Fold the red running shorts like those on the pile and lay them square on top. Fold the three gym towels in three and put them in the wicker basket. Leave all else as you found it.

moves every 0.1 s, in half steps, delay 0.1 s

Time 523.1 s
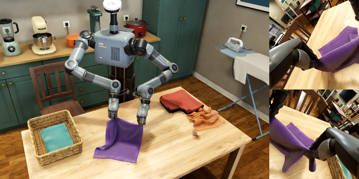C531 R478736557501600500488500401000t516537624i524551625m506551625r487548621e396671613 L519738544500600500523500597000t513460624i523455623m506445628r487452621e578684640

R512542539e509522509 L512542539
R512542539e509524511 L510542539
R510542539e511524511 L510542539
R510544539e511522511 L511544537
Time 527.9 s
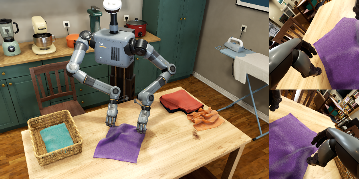C531 R473751560500600499480499402044t517516624i526577625m506577625r485577621e397678617 L520753546500600499525501597044t517484624i526424624m506423625r485423621e576687645

R463496442498506500500e494490495 L484496436498502500500
R465500445500506500500e499492494 L483500440498502500500
R467504447498504500500e503494494 L483504442498502500500
R469508449498504500500e506496497 L483508442
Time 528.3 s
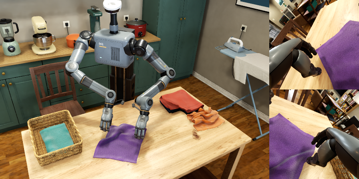C531 R466751548500600498476499403044t517516624i526577625m506577625r485577621e396675616 L517753532500600498526502596044t517484624i526424624m506423625r485423621e572690632

R469514449498504500500e510498497 L483514442498502502500
R469518447498504500500 L483518444
R469522447498504502500 L483522444498502500500
R471522449 L485524444498504500500
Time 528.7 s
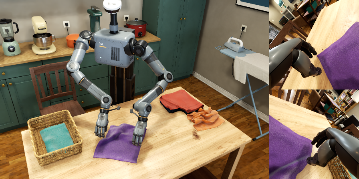C531 R459755537500600497473497404044t517516624i526577625m506577625r485577621e398675615 L513756520499600498528503596044t517484624i526424624m506423625r485423621e567693622

R474522455498504500500 L487524451
R479520464 L488520461
R484516474498502500500 L491514471
R488512483 L494510481
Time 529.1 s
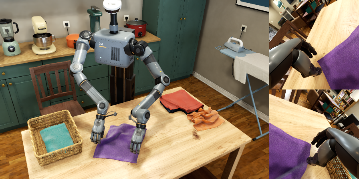C531 R454760527500600497471497404044t517516624i526577625m506577625r485577621e404677615 L511761510499600497529503596044t517484624i526424624m506423625r485423621e560695613

R495506491 L497506490
hold
hold
hold
R501502494 L500502500
